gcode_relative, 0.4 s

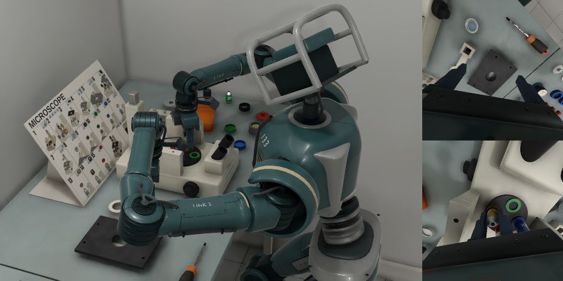R 429 -193 103, -1 0 -100, -59 81 0, 23. L 391 154 180, 1 0 -100, -39 92 0, 110. Base. Camera -169 1226 1161, 29 -77 -56, -94 -34 -1

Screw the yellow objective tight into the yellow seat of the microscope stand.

T1 G91 G1 X-0.2 Y-0.3 Z-0.1 A-0.6 B-0.1 C-47.0 S0.0
